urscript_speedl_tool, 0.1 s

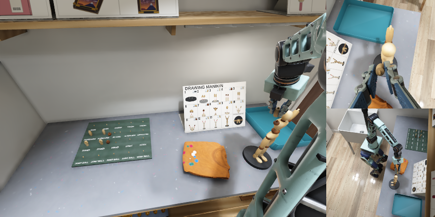R 461 370 443, 42 89 19, 58 -10 -81, 18. Base. Head 3 39. Camera 1492, 0 63 78, 100 0 0

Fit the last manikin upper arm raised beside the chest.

speedl(in_tool([-0.018, 0.032, 0.019, 0.00, 0.00, 0.00]), a=5)
rq_move(255)
set_base([0.000, 0.000, 0.00])
set_head([0.00, 0.00])
